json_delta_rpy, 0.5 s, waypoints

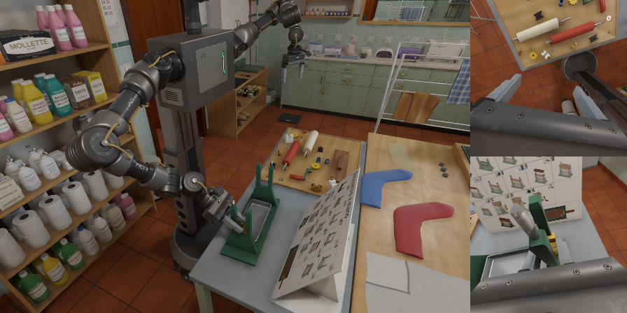R 489 -400 975, 82 11 -57, 13 -99 0, 28. L 350 388 1231, 0 0 -100, -45 -89 0, 104. Base. Camera 772 -883 1614, -44 71 -55, 86 51 -3

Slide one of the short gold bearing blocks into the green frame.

{"right": {"position": {"x": -1.8, "y": 1.0, "z": -16.4}, "rotation": {"roll": -0.1, "pitch": 0.1, "yaw": 0.1}, "grip": 0.22}, "left": {"position": {"x": -1.1, "y": 0.3, "z": 0.2}}}
